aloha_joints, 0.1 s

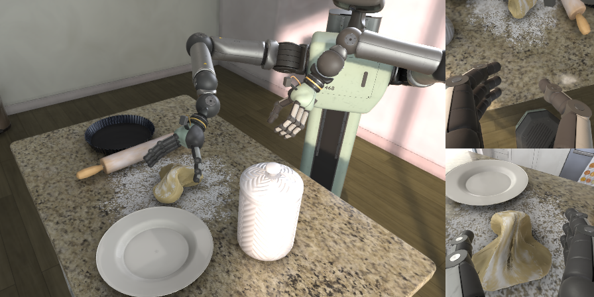R joints 120 71 -123 103 -33 -32 -157, 716 -476 65, 86 -20 -47, -16 -98 12, 126, tips 0 -81 141, 23 74 147, 0 74 146, -23 73 147. L joints 112 6 -82 98 -66 -3 -138, 512 -208 141, 37 -53 -76, -82 -57 0, 58, tips 0 39 145, 23 -36 147, 0 -36 147, -23 -36 147. Torso joints 601. Camera 1489 -129 686, -81 -21 -55, -26 97 2
[1.958, 0.099, -1.430, 1.702, -1.151, -0.057, -2.405, 0.46, 0.000, 0.039, 0.145, 0.023, -0.036, 0.147, 0.000, -0.036, 0.147, -0.023, -0.036, 0.147, 2.096, 1.247, -2.154, 1.803, -0.580, -0.561, -2.740, 1.00, 0.000, -0.081, 0.141, 0.023, 0.074, 0.147, 0.000, 0.074, 0.146, -0.023, 0.073, 0.147, 0.601]

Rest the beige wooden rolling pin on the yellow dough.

[1.958, 0.099, -1.430, 1.702, -1.151, -0.057, -2.404, 0.46, 0.000, 0.039, 0.145, 0.023, -0.037, 0.147, 0.000, -0.037, 0.147, -0.023, -0.037, 0.147, 2.161, 1.187, -2.071, 1.770, -0.850, -0.509, -2.516, 1.00, 0.000, -0.076, 0.145, 0.023, 0.074, 0.147, 0.000, 0.074, 0.146, -0.023, 0.074, 0.147, 0.601]
